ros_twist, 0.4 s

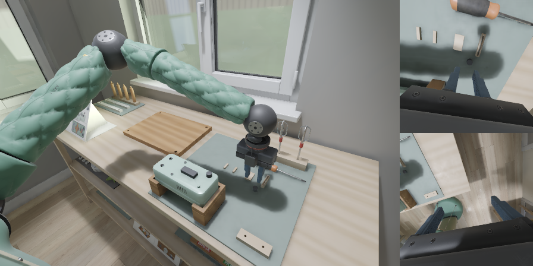R 564 -479 317, 0 0 -100, 0 -100 0, 110. L 698 -133 79, 0 0 -100, 8 -100 0, 31. Base. Camera 263 -336 553, 60 59 -54, 67 -74 -7

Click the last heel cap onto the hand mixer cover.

right_twist: {linear: {x: 0.000, y: 0.000, z: 0.000}, angular: {x: 0.00, y: 0.00, z: 0.00}}
right_gripper: {position: 0.110}
left_twist: {linear: {x: 0.020, y: -0.013, z: -0.057}, angular: {x: 0.00, y: 0.00, z: 0.00}}
left_gripper: {position: 0.031}
cmd_vel: {linear: {x: 0.000, y: 0.000}, angular: {z: 0.000}}
